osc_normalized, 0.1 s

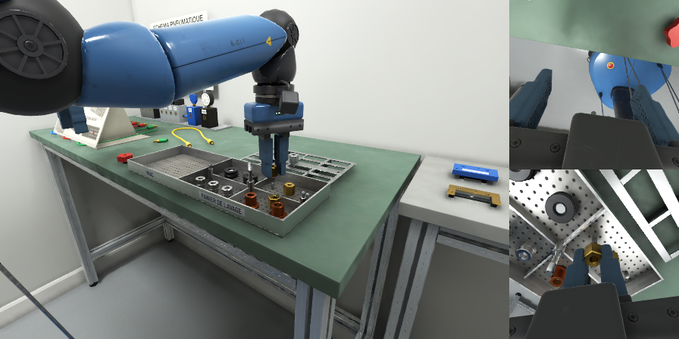R 501 -235 50, 0 0 -100, 87 -49 0, 18. L 342 296 99, 0 0 -100, 0 -100 0, 94. Base. Camera 131 -497 224, 72 60 -36, 64 -77 -2

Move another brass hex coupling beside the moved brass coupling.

[0.001, 0.005, -0.035, 0.000, 0.000, 0.000, 1.00, 0.000, 0.000, 0.000, 0.000, 0.000, 0.000, -1.00, 0.000, 0.000, 0.000]
